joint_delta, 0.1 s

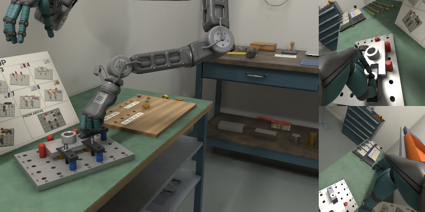R joints 47 7 -38 89 12 -93 37, 634 -48 370, 0 0 -100, 100 0 0, 96, tips 15 -12 123, 21 106 124, 4 106 125, -13 107 122. L joints 21 17 -54 85 9 -56 53, 496 15 58, -11 -17 -98, -99 8 10, 9, tips 18 -30 107, 18 -63 107, 6 -45 65, -10 -42 58. Torso joints 553. Base. Camera 1303 565 471, -88 -35 -32, -38 93 1

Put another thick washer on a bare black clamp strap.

L501500501502501498499498t500500499i500501500m500500500r500500500
